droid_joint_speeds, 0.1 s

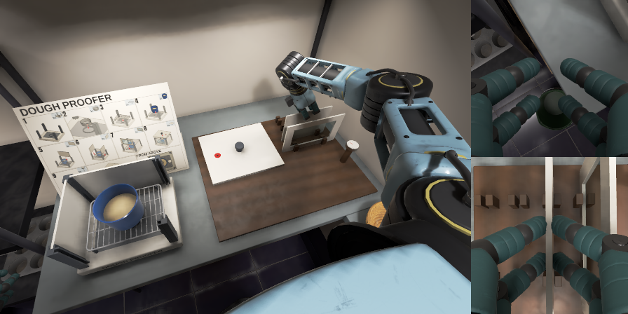R joints 75 56 -91 55 -118 82 19, 506 -588 131, -13 -48 -87, -97 24 0, 0, tips 18 -8 130, 19 7 130, -19 8 131, -19 -7 131. L joints 5 79 -28 103 -90 45 -126, 461 362 90, 36 -33 -87, -71 -70 -3, 16, tips 19 16 131, 19 -16 131, -19 -16 131, -19 16 131. Torso joints 865. Base. Head -32 52. Camera 118 -40 659, 53 -32 -79, -52 -85 0

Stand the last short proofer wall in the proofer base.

[0.20, 0.15, 0.05, 0.25, -0.03, 0.26, -0.03, 1.00, 0.000, 0.000, 0.000, 0.000, 0.000, 0.000, 0.000, 0.000, 0.000, 0.000, 0.000, 0.000, 0.00, 0.01, 0.00, 0.00, 0.00, -0.01, 0.00, 0.85, 0.000, 0.000, 0.000, 0.000, 0.000, 0.000, 0.000, 0.000, 0.000, 0.000, 0.000, 0.000, 0.000, 0.000, 0.000, 0.00, 0.00, 0.00]
